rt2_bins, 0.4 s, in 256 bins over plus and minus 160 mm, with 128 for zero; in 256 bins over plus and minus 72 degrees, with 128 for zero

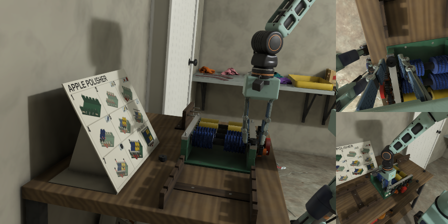R 382 166 115, 0 1 -100, 100 7 0, 36. Base. Camera 472 1152 400, 17 -96 -23, -98 -20 7

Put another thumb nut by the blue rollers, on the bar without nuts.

0 129 128 145 128 128 134 188 128 128 128
